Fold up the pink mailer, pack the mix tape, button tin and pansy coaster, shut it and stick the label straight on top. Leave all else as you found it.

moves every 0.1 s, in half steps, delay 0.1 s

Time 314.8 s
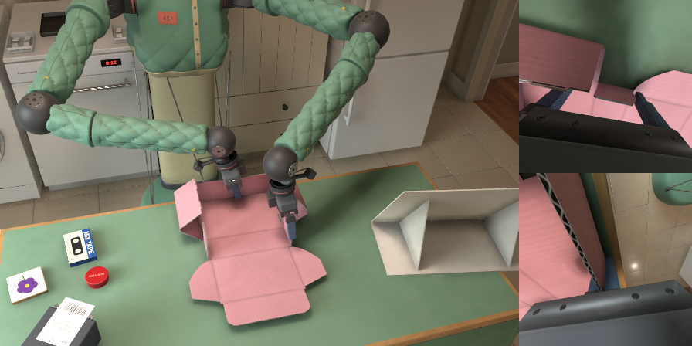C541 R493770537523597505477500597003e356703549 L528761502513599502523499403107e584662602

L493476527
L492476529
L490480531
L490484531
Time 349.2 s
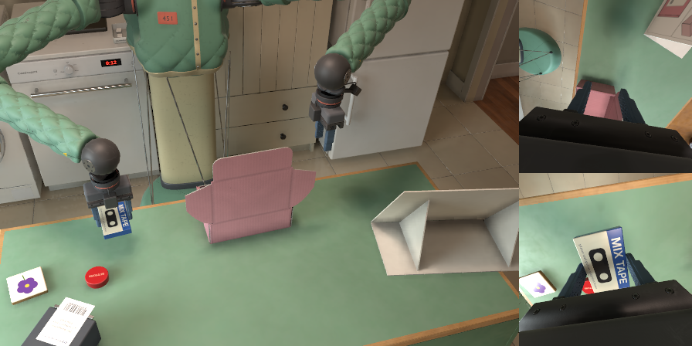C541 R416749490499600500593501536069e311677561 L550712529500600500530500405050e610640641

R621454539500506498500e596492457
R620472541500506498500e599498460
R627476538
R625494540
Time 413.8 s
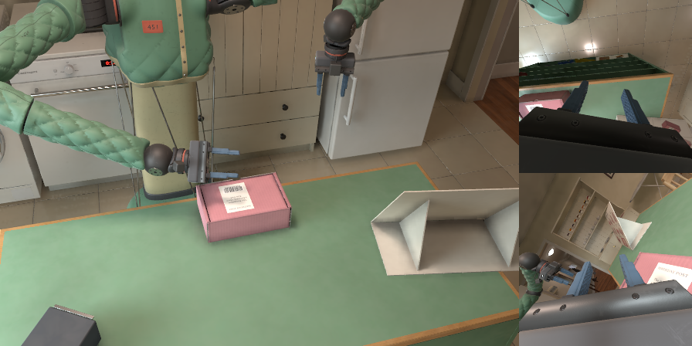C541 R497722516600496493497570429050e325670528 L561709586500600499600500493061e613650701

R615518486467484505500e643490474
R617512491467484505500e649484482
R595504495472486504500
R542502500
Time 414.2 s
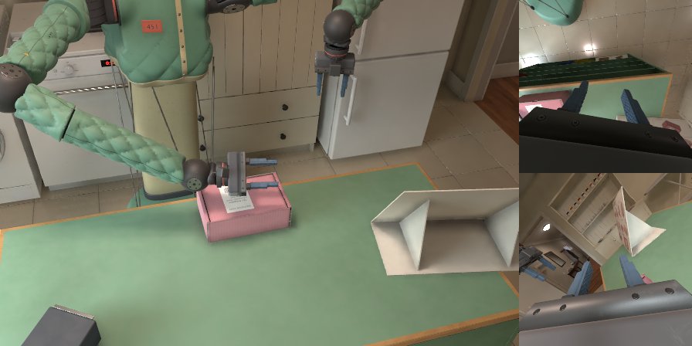C541 R523726513600499506506551414050e353667522 L561709585500600500600500493061e613648701

hold
hold
hold
hold
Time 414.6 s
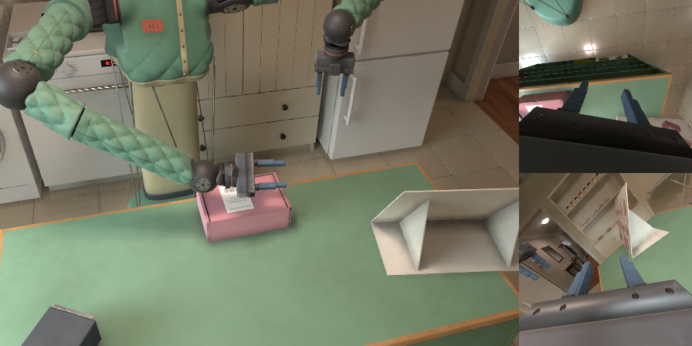C541 R525726512600500507507548413050e359666522 L560709586500600500600500493061e613648701

hold
R499500502 L500498500
hold
hold
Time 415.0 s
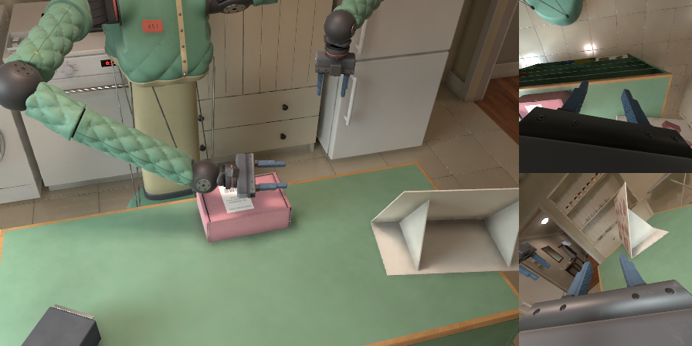C541 R526727512600500507506548413050e360666522 L561709585500600500600500493061e613648701

hold
B501501500
B505505500
B510510500
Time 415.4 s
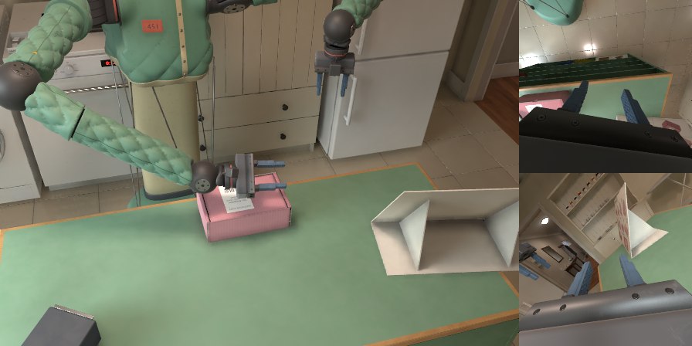C541 R526726512600500507506548413050e359666522 L561709585500600500600500493061e613648700

B515515500
B520520500
B524524500
B527527500
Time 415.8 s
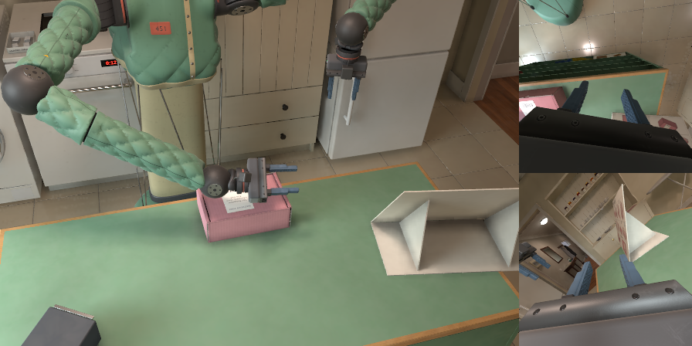C541 R535727507600500507506549413050e368666518 L571709580500600500600500493061e621648696

B530529500
B531531500
B532532500
B531531500
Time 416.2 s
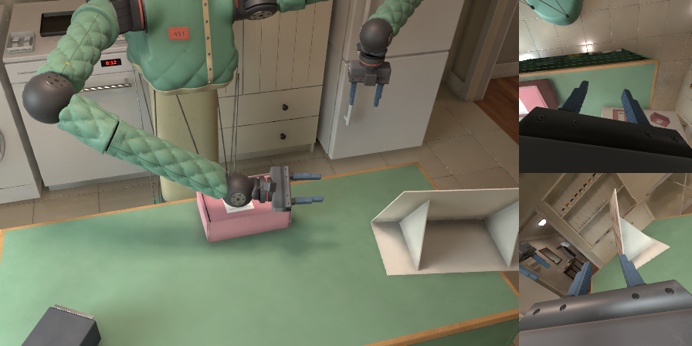C541 R551727499600500507506549413050e383666510 L586709572500600500600500493061e636648688

B530529500
B527527500
B524524500
B520520500
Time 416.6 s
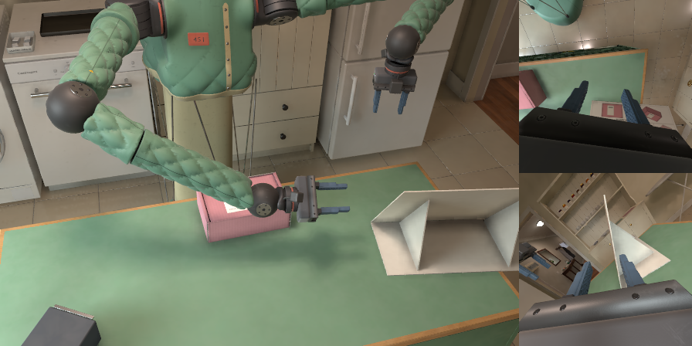C541 R566727491600500507506549413050e398666501 L602709564500600500600500493061e652648680

B515515500
B510510500
hold
hold
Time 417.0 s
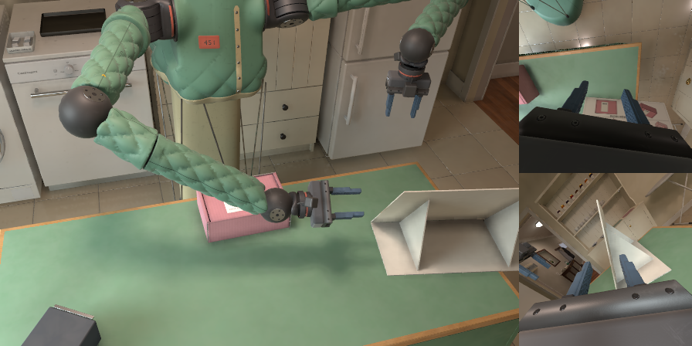C541 R573727487600500507506549413050e406666497 L609709560500600500600500493061e660648676

hold
R529496500
R566498497
R578498498
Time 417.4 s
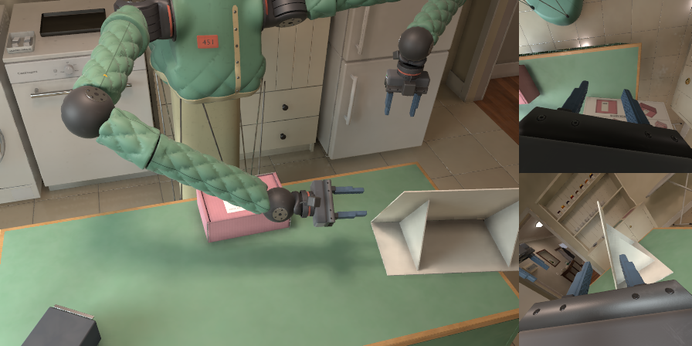C541 R577726487600500507507548413050e409666497 L608709560500600500600500493061e661648676

R565498501
R555494504
R552492507e567512506
R550494507e567510507
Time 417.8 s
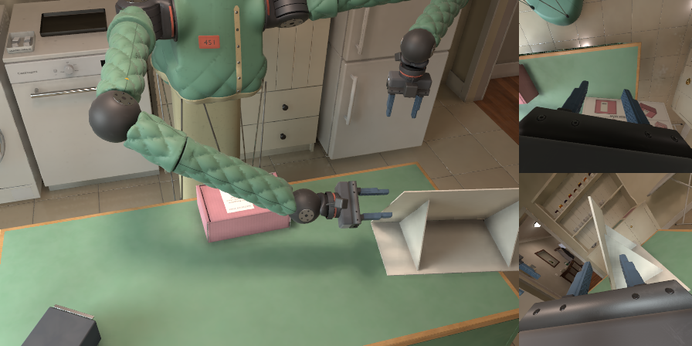C541 R592726487600500508507549413050e422669497 L609709560500600500600500493061e661648675

R548496508e569510508
R530498505e548510506
Re526506504
hold
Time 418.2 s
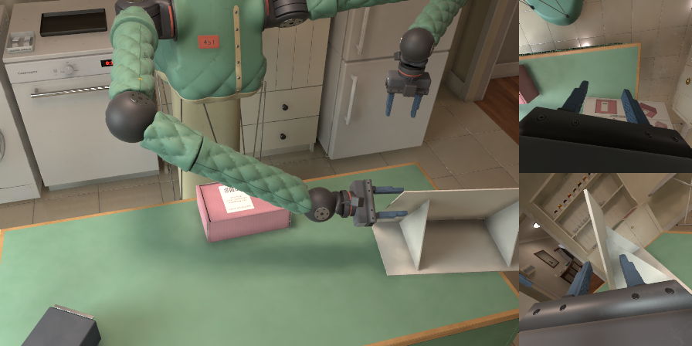C541 R600726488600500507506549413050e431670498 L608709560500600500600500493061e660648675

R496496501498500499460
R498494501498500499460
R497496503500500500460
R497498503500500500480
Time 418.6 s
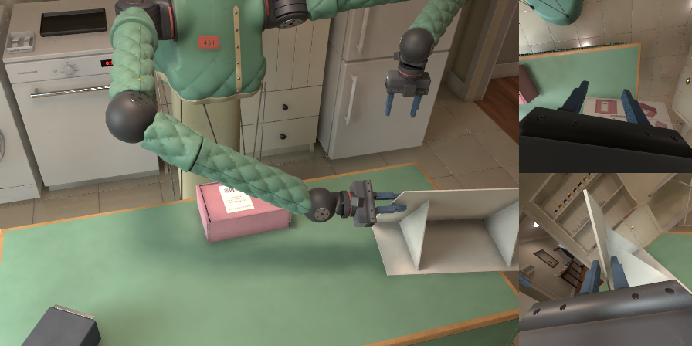C541 R600726487600500507507548412011e431670498 L608709560500600500600500493061e660648675

hold
hold
hold
hold
R485498493498498499500
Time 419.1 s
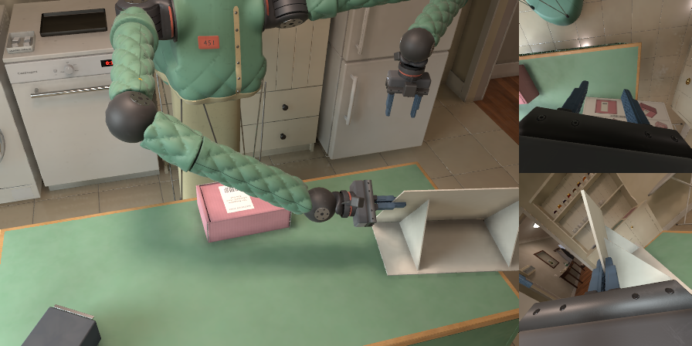C541 R600726488600500507506549413003e431670498 L608709560500600500600500493061e660648675

R471498485498496499500
R460496480496494499500
R458496479496494499500
R457496477496494499500
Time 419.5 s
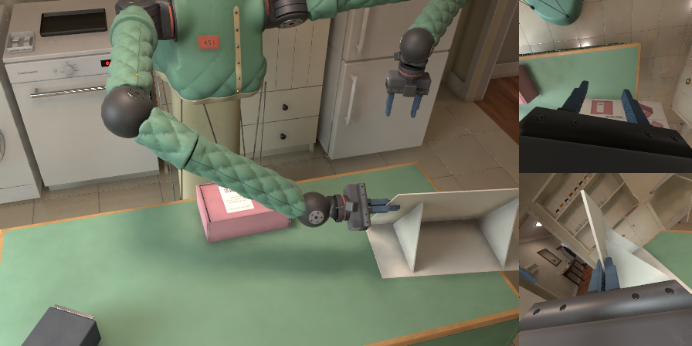C541 R595726484599500511509549414003e429666498 L608709560500600500600500493061e660648675

R457498477496494499500
R454496474496492499500
R450498472496492499500e504482501
R448498472496492499500
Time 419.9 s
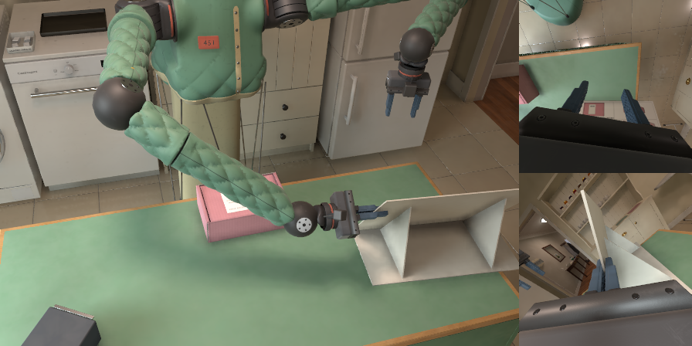C541 R586726479599500517514549414003e426661498 L608709560500600500600500493061e660648675

R450496472496492499500e488504498
R454498474498494499500e487520496
R457498477498494499500e486516498
R460496480496494499500e494512498
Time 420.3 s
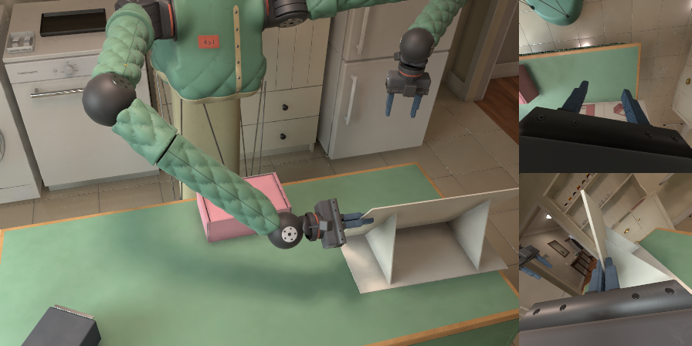C541 R576726473597500522519549415003e421658498 L608709560500600500600500493061e660648675

R461496478497494497500e494516498
R464498481497496497500e492522498
R467498484497496497500e492524498
R478498489e502520499
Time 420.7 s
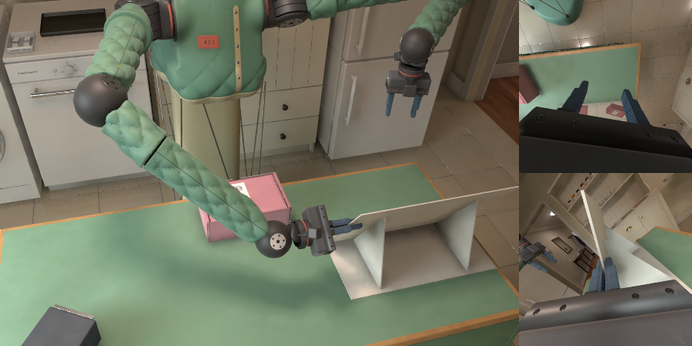C541 R568726468596500526523549416003e416659497 L608709560500600500600500493061e660648676

Re513514500
hold
hold
R496498501498498499540
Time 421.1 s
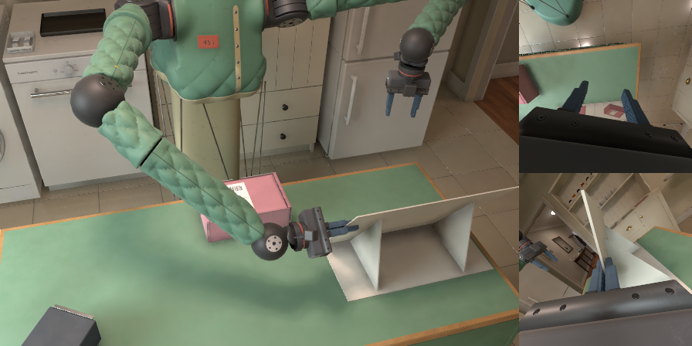C541 R567726467596500527523549416003e415659497 L608709560500600500600500493061e660648676

R496498501498498499540
R498496501497500497540
R499494502497500497524
hold
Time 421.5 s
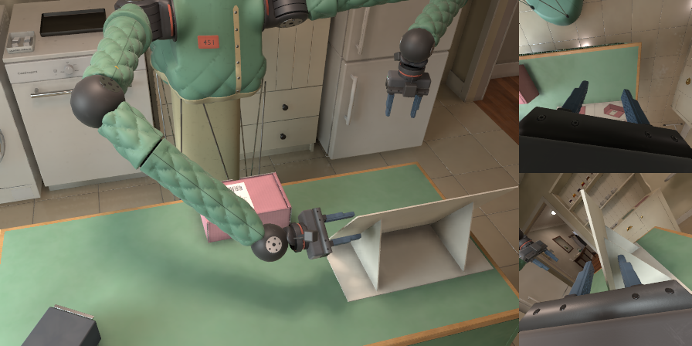C541 R567726467596500527524548416050e414659497 L608709560500600500600500493061e660648675

R497496503500500500500
R491496502
R467496492
R440496484
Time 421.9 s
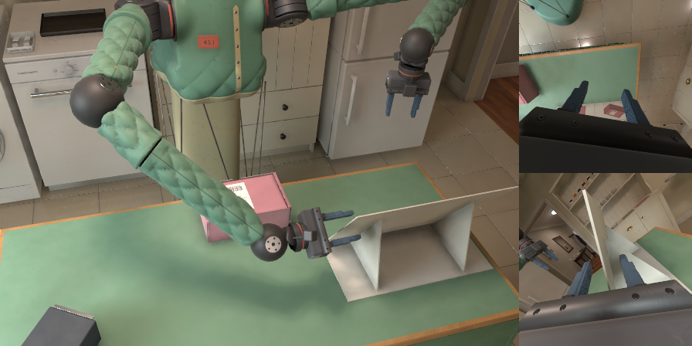C541 R566726467596500527524548416050e414659497 L608709560500600500600500493061e660648676

R426498482
R419496484500500500530
R414490489500504500500
R407484497500506500500e419508507
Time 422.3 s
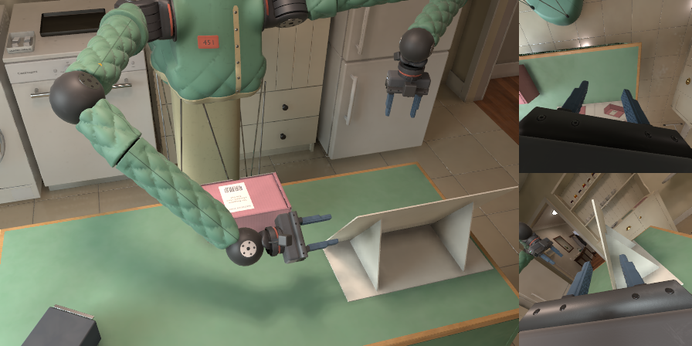C541 R550726463596500527523548416050e404657498 L608709560500600500600500493061e660648676

R400478508500510500500e392520513
R392474512500512500500
R389470515500514500500
R389468517500514500500
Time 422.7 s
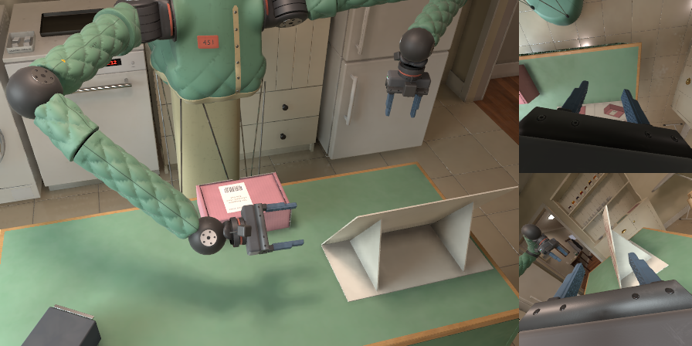C541 R529722464598500519516548414080e379657502 L608709560500600500600500493061e661648676

R386470518498514499500
R385470516501514498500
R383472515501514498500
R385470516500514500500
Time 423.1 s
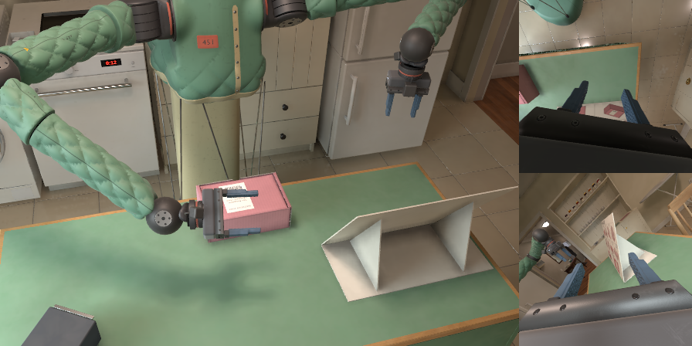C541 R504716467600500507506548413080e353655512 L608709560500600500600500493061e661648676

R386468518500514500500
R382468517500516500500
R384470517500514500500
R385470516500514500500
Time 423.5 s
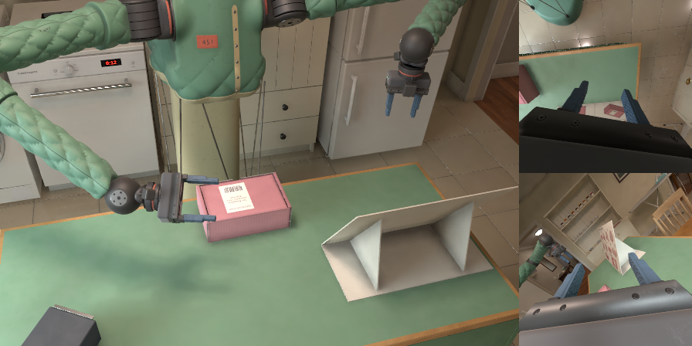C541 R480710471600500495496548413080e328654527 L608709560500600500600500493061e661648676

R387470516500514500500
R393472516500514500500e420526585
R428480512e450528556
R471492506500504500500e487514515 L499498502
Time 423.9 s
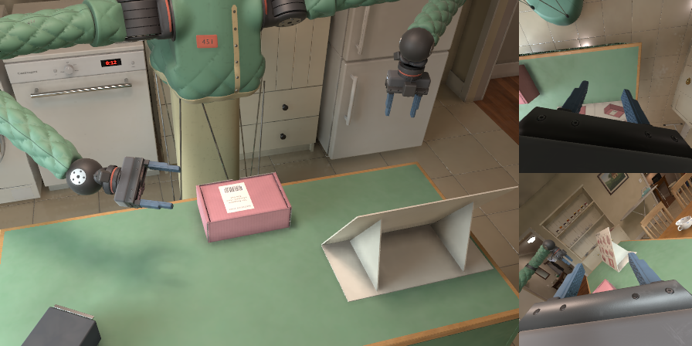C541 R456704474599500484486548414080e307657548 L608709560500600500600500493061e660648676

hold
R504498499
hold
hold
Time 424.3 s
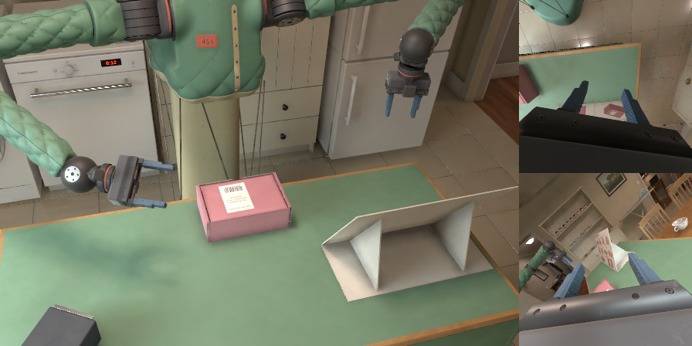C541 R455704474599500484486548414080e304658551 L608709560500600500600500493061e660648675

R498494506
R498492506
hold
hold
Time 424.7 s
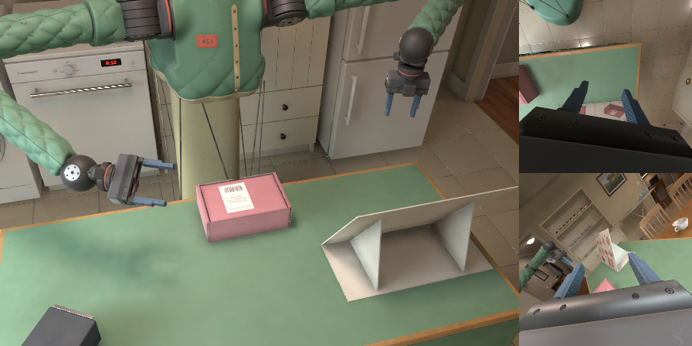C541 R455703474599500484486548414080e304658551 L608709560500600500600500493061e661648675

hold
hold
hold
hold
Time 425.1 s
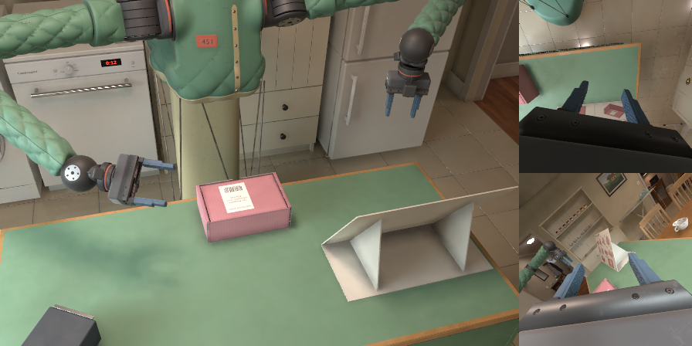C541 R455703474599500484486548414080e304658551 L608709560500600500600500493061e661648675

hold
hold
hold
hold
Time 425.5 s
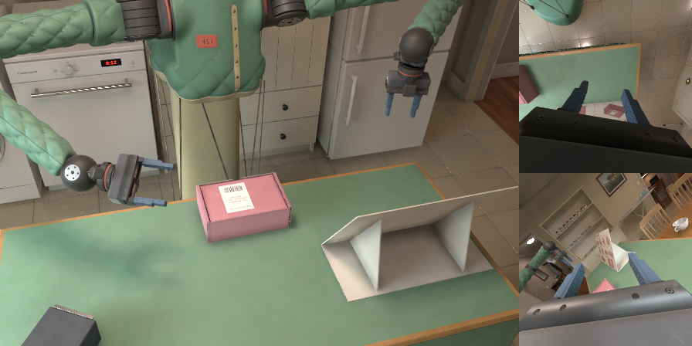C541 R455703474599500484486548414080e304658551 L608709560500600500600500493061e661648675

hold
hold
hold
hold
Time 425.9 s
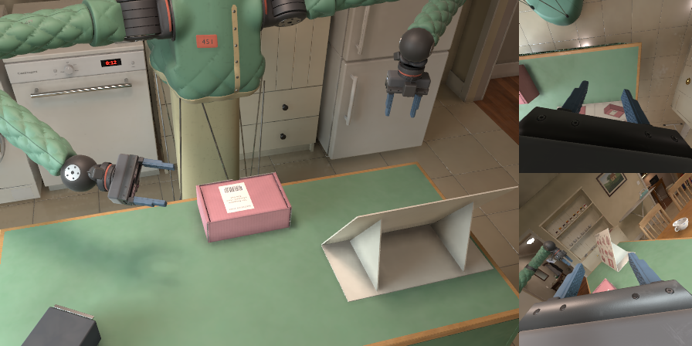C541 R455703474599500484486548414080e304658551 L608709560500600500600500493061e661648675

done
